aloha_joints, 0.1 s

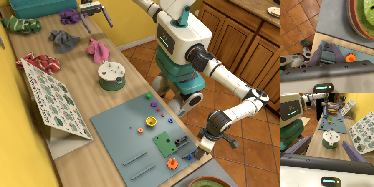R joints 124 57 -121 74 -8 89 -86, 464 -215 242, -16 89 -43, 98 17 0, 128. L joints 98 109 -83 100 -90 105 -65, 249 608 47, 0 0 -100, 83 56 0, 42. Torso joints 292. Base. Camera 696 851 893, -29 -59 -75, -92 39 6
[1.718, 1.907, -1.447, 1.745, -1.575, 1.837, -1.137, 0.33, 2.162, 0.993, -2.117, 1.290, -0.135, 1.554, -1.504, 1.00, 0.292, 0.000, 0.000, 0.000]

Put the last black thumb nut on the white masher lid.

[1.702, 1.916, -1.482, 1.752, -1.578, 1.786, -1.143, 0.33, 2.162, 0.992, -2.117, 1.290, -0.135, 1.554, -1.503, 1.00, 0.292, 0.000, 0.000, 0.000]
